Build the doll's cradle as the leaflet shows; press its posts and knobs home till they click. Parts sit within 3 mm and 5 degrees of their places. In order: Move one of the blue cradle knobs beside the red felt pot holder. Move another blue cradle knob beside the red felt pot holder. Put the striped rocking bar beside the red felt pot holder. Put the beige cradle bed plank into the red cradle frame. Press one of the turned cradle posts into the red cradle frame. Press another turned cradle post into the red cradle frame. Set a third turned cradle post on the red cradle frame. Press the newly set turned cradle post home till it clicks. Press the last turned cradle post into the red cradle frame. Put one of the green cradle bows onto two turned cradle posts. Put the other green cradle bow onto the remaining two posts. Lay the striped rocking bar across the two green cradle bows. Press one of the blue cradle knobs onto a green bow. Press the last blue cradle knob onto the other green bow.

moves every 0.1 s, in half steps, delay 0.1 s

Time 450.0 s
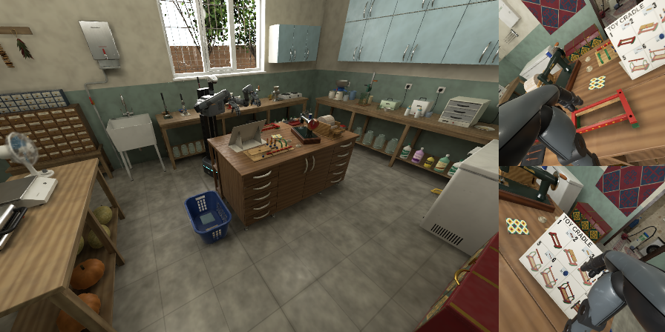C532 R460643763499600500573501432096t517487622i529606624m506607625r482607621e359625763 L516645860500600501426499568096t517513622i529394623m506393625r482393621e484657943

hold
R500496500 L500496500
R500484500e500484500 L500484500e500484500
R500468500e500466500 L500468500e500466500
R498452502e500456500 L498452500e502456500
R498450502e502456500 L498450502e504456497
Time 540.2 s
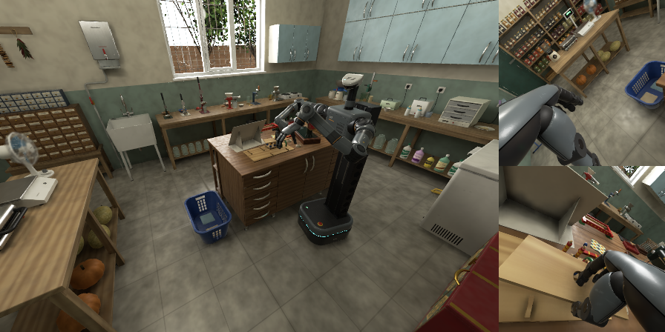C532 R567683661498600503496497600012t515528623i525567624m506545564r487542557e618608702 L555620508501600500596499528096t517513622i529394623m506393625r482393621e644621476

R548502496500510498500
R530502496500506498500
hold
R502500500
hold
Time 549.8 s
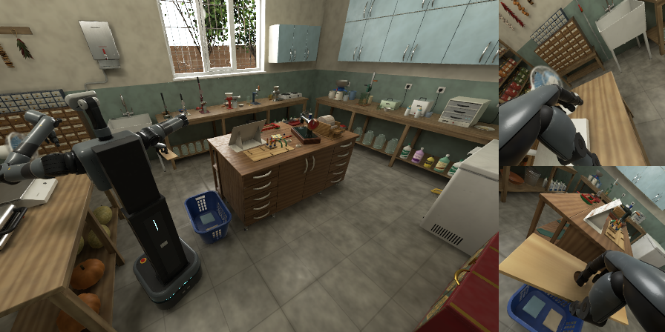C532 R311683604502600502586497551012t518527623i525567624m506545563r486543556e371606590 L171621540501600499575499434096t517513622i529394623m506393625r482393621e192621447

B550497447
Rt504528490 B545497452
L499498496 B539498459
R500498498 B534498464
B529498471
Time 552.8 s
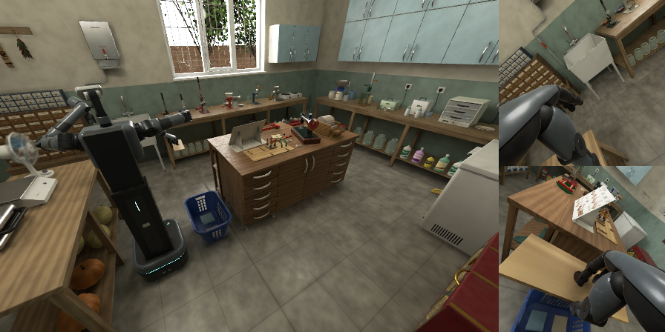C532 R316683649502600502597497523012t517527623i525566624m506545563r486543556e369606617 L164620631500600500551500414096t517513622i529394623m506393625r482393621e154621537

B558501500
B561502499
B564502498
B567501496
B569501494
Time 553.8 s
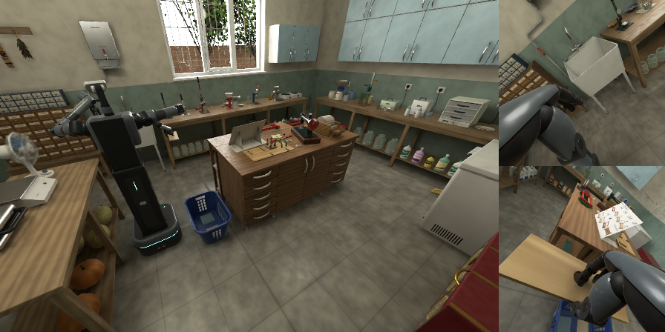C532 R285683706502600502598497521012t517527623i525566624m506545563r486543556e335606676 L132620690500600499550499413096t517513622i529394623m506393625r482393621e120621600

B571500494
B569500496
B568500495
B565500495
B562500495
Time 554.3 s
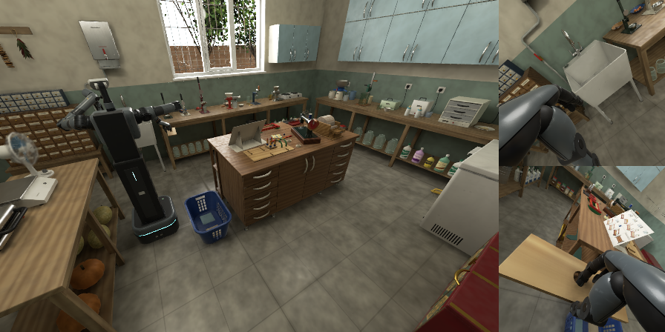C532 R267683742503600502598497519012t517527623i525566624m506545563r486543556e319606707 L114620730500600499548499412096t517513622i529394623m506393625r482393621e102621636

B558500495
B555500496
B551500496
B547500497
B541500497
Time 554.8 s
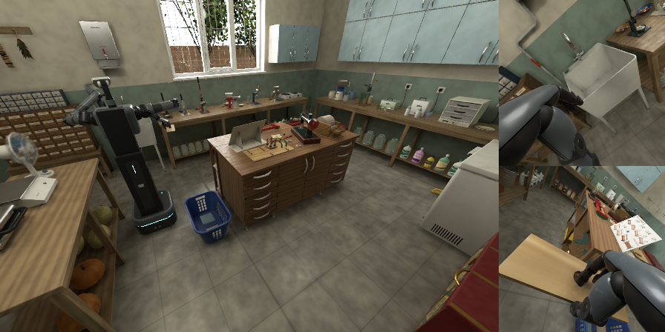C532 R255683769503600502598497518012t517527623i525566624m506545563r486543556e306606733 L101620759500600499547499412096t517513622i529394623m506393625r482393621e087621665

B536500498
B531500498
B525500498
B519500499
B513500499
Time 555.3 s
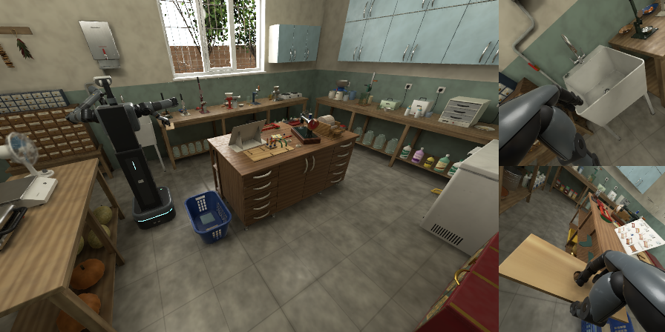C532 R247683785503600501599497517012t517527623i525566624m506545563r486543556e298606749 L094621776500600499546499411096t517513622i529394623m506393625r482393621e079621682

B507500500
B503500499
B504500495
B509500488
B514500479
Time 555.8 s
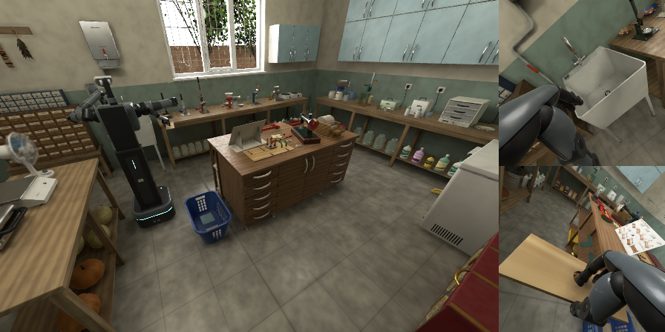C532 R247683788503600502599497516012t517527623i525566624m506545563r486543556e297606752 L093620780500600499545499411096t517513622i529394623m506393625r482393621e077621687

L499504508 B519500471
R501502504 B525499463
B530499456
R502500500 L502500502 B533499450
B537498446
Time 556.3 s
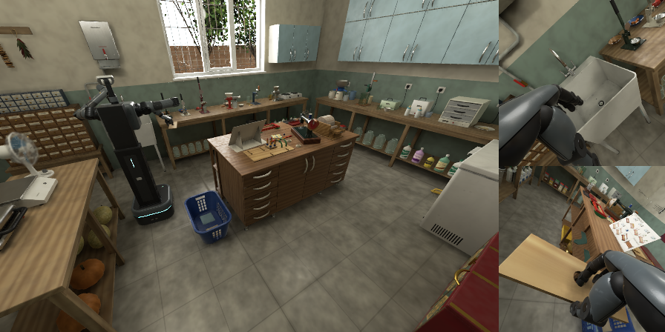C532 R256683792503600501600497505012t517527623i525566624m506545563r486543556e302606751 L103620802500600500535500406096t517513622i529394623m506393625r482393621e077621712

R502500500 L502500502 B541498439
B545497434
B548497430
B551496426
B554496422
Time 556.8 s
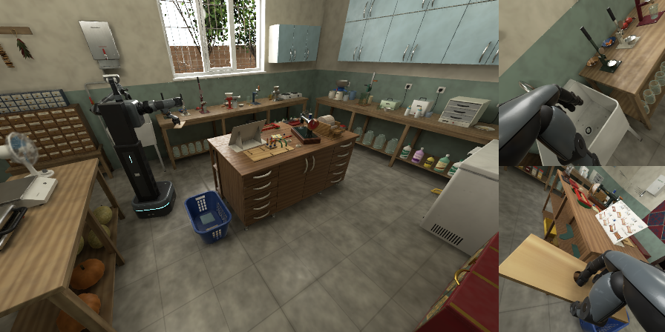C532 R274683797503600501599497485012t517527623i525566624m506545563r486543556e311606747 L125620838500600499515499401096t517513622i529394623m506393625r482393621e083621760

B556495419
R502500500 B557495418
B558495417
B559495417
B559495416
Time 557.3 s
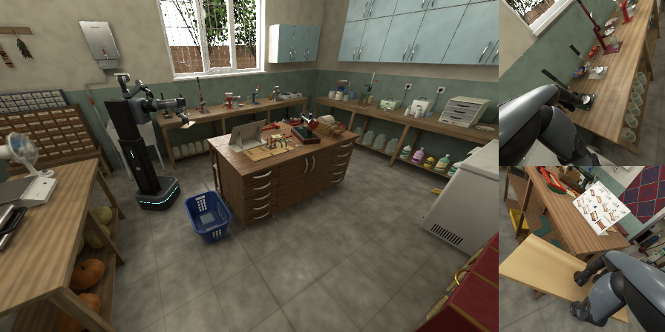C532 R304683798503600500589497454012t517527623i525566624m506545563r486543556e323606739 L177620884500600499482499402096t517513622i529394623m506393625r482393621e109621819

B559495416
L502498498 B559495417
B558495419
B556495422
B555495424
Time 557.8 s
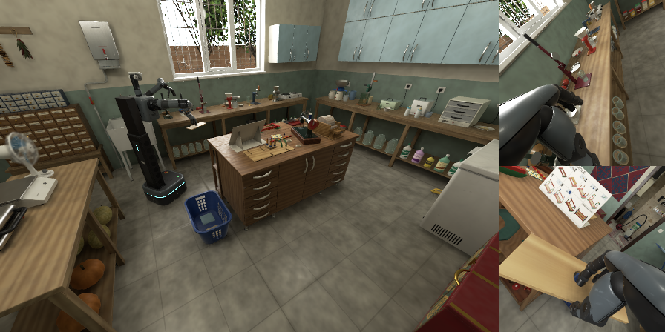C532 R332683789503600499570497428012t517527623i525566624m506545563r486543556e331605727 L239620911500600499452499412096t517513622i529394623m506393625r482393621e153621870

B552496427
B549496432
B546496435
B543496439
B540497445
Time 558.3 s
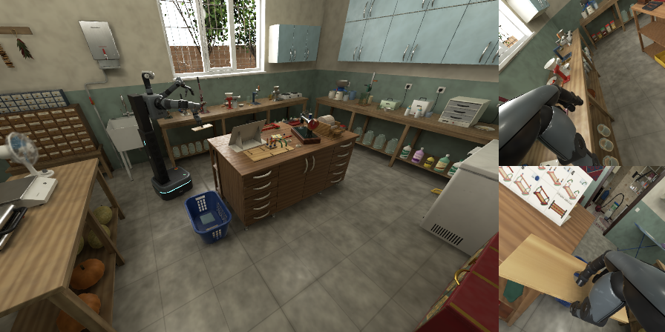C532 R353683774502600498547497412012t517527623i525566624m506545563r486543556e335605715 L297620917499600499430499428096t517513622i529394623m506393625r482393621e203621902

B535497453
R498498500 B531498458
L494498499 B527498465
B522498473
R498498500 B517499479
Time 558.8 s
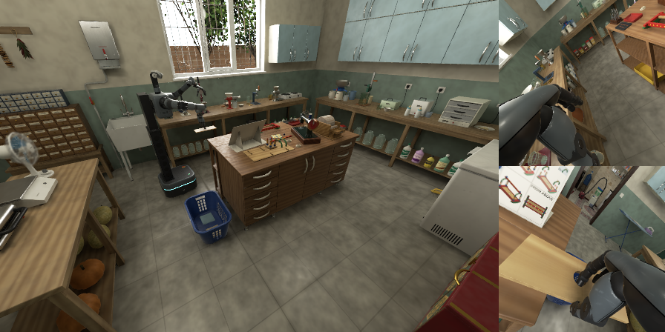C532 R365683761502600498530497405012t517527623i525566624m506545563r486543556e336606706 L336620912499600500418499443096t517513622i529394623m506393625r482393621e241621914

L496498501 B512499486
R498498502 L494498503 B507499492
L494498501
hold
L496498499
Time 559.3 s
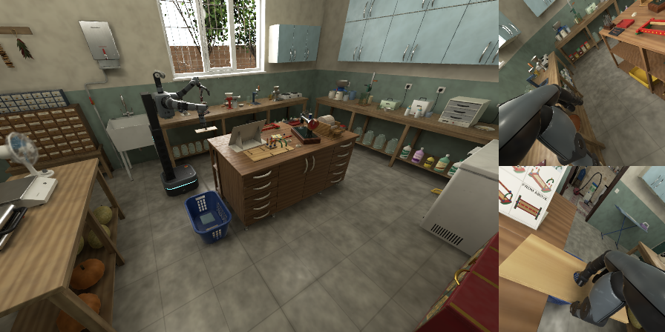C532 R368683759502600498525497403012t517527623i525566624m506545563r486543556e337606705 L346620911499600500415499447096t517513622i529394623m506393625r482393621e252621917

hold
hold
hold
hold
hold
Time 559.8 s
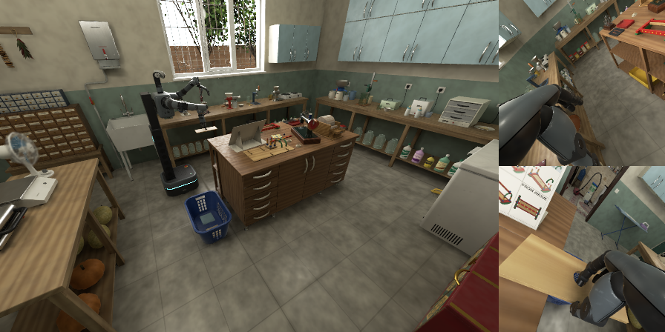C532 R368683758502600498525497403012t517527623i525566624m506545563r486543556e337606705 L346620910499600500415499447096t517513622i529394623m506393625r482393621e252621917

hold
hold
B501500500
B506500498
B515500496
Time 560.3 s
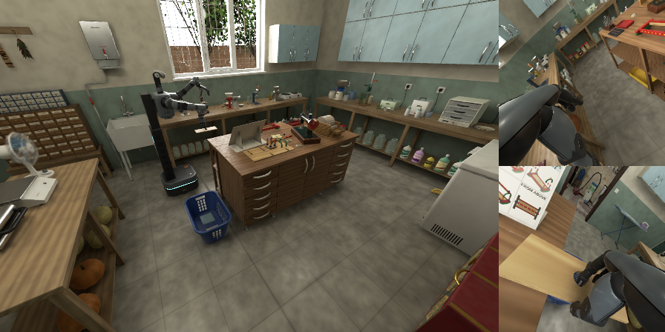C532 R368683758502600498525497403012t517527623i525566624m506545563r486543556e337606705 L346620910499600500415499447096t517513622i529394623m506393625r482393621e252621917

B525500495
B535500497
B543500497
B550501494
B556501491
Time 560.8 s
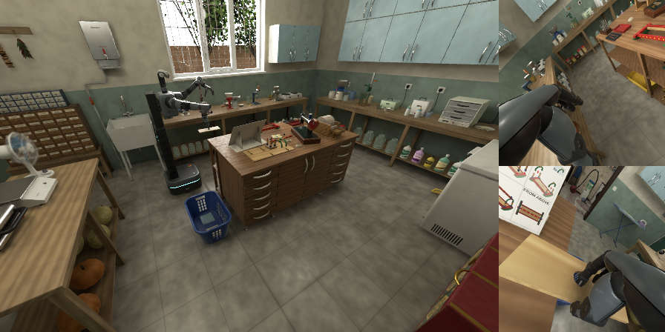C532 R379683760502600498521497402012t517527623i525566624m506545563r486543556e346606708 L364620913500600500413500451096t517513622i529394623m506393625r482393621e270621924

B560501487
B564500482
B567500481
B568500481
B567500481
